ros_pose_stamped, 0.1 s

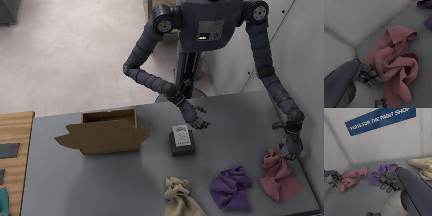R 479 -73 191, 11 82 -56, 99 -6 9, 57, tips 15 10 124, 21 83 125, 4 83 125, -13 83 122, -27 86 109. L 662 323 47, 0 0 -100, -100 -5 0, 34, tips 15 -23 124, 21 -72 125, 4 -72 125, -12 -71 122, -27 -73 109. Base. Camera 956 -385 1196, -48 10 -87, 15 99 3
right_pose: {position: {x: 0.4789, y: -0.0725, z: 0.1911}, orientation: {x: -0.630, y: -0.621, z: -0.368, w: 0.287}}
right_gripper: {position: 0.0574}
right_thumb: {thumb_x: 0.0151, thumb_y: 0.0105, thumb_z: 0.1243}
right_index: {index_x: 0.0212, index_y: 0.0829, index_z: 0.1254}
right_middle: {middle_x: 0.0042, middle_y: 0.0828, middle_z: 0.1250}
right_ring: {ring_x: -0.0126, ring_y: 0.0830, ring_z: 0.1216}
right_little: {little_x: -0.0274, little_y: 0.0857, little_z: 0.1090}
left_pose: {position: {x: 0.6617, y: 0.3234, z: 0.0470}, orientation: {x: -0.725, y: 0.689, z: 0.002, w: 0.000}}
left_gripper: {position: 0.0344}
left_thumb: {thumb_x: 0.0154, thumb_y: -0.0228, thumb_z: 0.1240}
left_index: {index_x: 0.0209, index_y: -0.0723, index_z: 0.1251}
left_middle: {middle_x: 0.0042, middle_y: -0.0721, middle_z: 0.1253}
left_ring: {ring_x: -0.0124, ring_y: -0.0710, ring_z: 0.1217}
left_little: {little_x: -0.0274, little_y: -0.0733, little_z: 0.1090}
base: {forward: 0.0000, left: 0.0000, turn_left: 0.000}

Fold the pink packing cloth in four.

right_pose: {position: {x: 0.4788, y: -0.0726, z: 0.1913}, orientation: {x: -0.630, y: -0.621, z: -0.367, w: 0.287}}
right_thumb: {thumb_x: 0.0151, thumb_y: 0.0111, thumb_z: 0.1243}
right_index: {index_x: 0.0211, index_y: 0.0831, index_z: 0.1255}
right_middle: {middle_x: 0.0042, middle_y: 0.0830, middle_z: 0.1250}
right_ring: {ring_x: -0.0126, ring_y: 0.0832, ring_z: 0.1216}
right_little: {little_x: -0.0279, little_y: 0.0850, little_z: 0.1088}
left_pose: {position: {x: 0.6584, y: 0.3211, z: 0.0368}, orientation: {x: -0.709, y: 0.705, z: -0.001, w: -0.002}}
left_gripper: {position: 0.0265}
left_thumb: {thumb_x: 0.0154, thumb_y: -0.0238, thumb_z: 0.1240}
left_index: {index_x: 0.0209, index_y: -0.0713, index_z: 0.1251}
left_middle: {middle_x: 0.0042, middle_y: -0.0711, middle_z: 0.1253}
left_ring: {ring_x: -0.0124, ring_y: -0.0677, ring_z: 0.1217}
left_little: {little_x: -0.0273, little_y: -0.0698, little_z: 0.1089}
base: {forward: -0.0001, left: 0.0000, turn_left: 0.000}
